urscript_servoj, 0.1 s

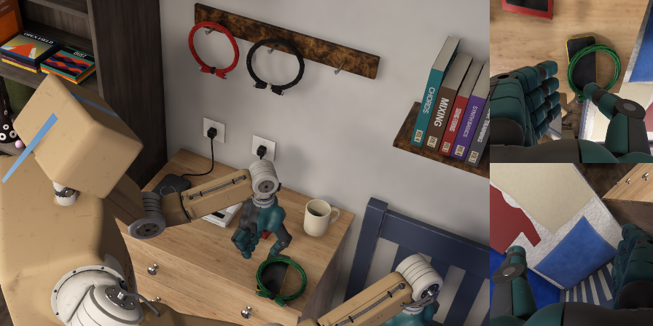R joints 54 15 59 17 -111 -82, 662 -242 258, 0 0 -100, 0 100 0, 156, tips 0 -96 181, 43 93 184, 14 93 184, -14 93 184, -43 93 184. L joints 22 9 90 12 -108 146, 526 245 122, 5 -3 -100, 75 -66 6, 42, tips 0 35 180, 43 -32 184, 14 -32 184, -14 -32 184, -43 -32 184. Torso joints 718. Camera 44 -884 1542, 25 70 -67, 95 -31 4
servoj([0.9367, 0.2546, 1.0293, 0.2906, -1.9354, -1.4255]) # right
rq_move(0) # right
set_thumb([0.000, -0.096, 0.181]) # right
set_index([0.043, 0.093, 0.184]) # right
set_middle([0.014, 0.093, 0.184]) # right
set_ring([-0.014, 0.093, 0.184]) # right
set_little([-0.043, 0.093, 0.184]) # right
servoj([0.3920, 0.1581, 1.5733, 0.2090, -1.8833, 2.5517]) # left
rq_move(187) # left
set_thumb([0.000, 0.035, 0.180]) # left
set_index([0.043, -0.032, 0.184]) # left
set_middle([0.014, -0.032, 0.184]) # left
set_ring([-0.014, -0.032, 0.184]) # left
set_little([-0.043, -0.032, 0.184]) # left
set_torso([0.718])

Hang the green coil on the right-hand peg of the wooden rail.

servoj([0.3790, 0.1463, 1.5605, 0.1947, -1.8583, 2.5443]) # left
rq_move(186) # left
set_thumb([0.000, 0.036, 0.180]) # left
